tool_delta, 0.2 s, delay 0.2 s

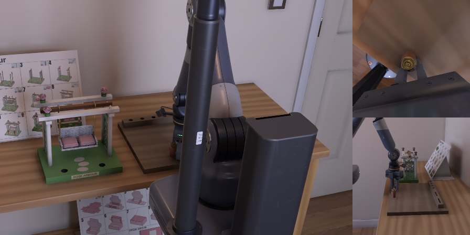R 87 984 1510, 0 100 0, 14 0 99, 23. Base. Camera 1021, 4 49 87, 100 -8 0

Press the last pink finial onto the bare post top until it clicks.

R496500484500500504477 B500500500
